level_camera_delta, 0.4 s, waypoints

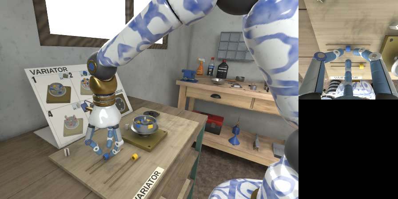R -116 302 400, 0 100 0, 88 0 47, 28, tips 0 -22 147, 19 11 146, -19 11 147. Base. Camera 356, 1 32 95, 100 -5 0

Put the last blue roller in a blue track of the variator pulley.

R500520500500500500490t500505500i496498500m505497500 B500500500
